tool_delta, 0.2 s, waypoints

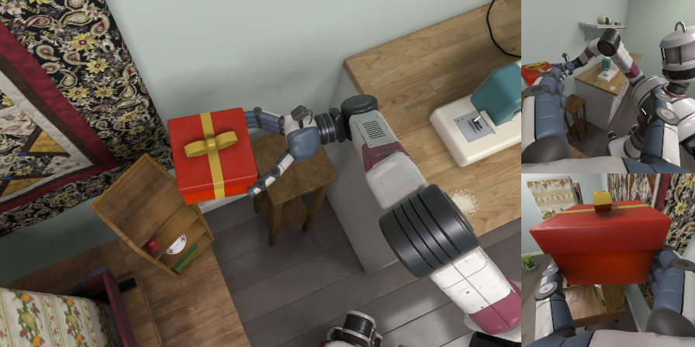R -32 786 327, -96 11 -25, -25 1 97, 126, tips 0 -80 143, 23 65 147, 0 65 146, -23 65 146. L -29 571 -159, 65 11 75, 76 -3 -65, 126, tips 0 76 145, 23 -74 147, 0 -74 147, -23 -74 147. Camera 1278, 0 94 34, 100 0 0

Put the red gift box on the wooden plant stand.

R456501466487501501486t500513505i500493501m500493501r500493501 L500500500
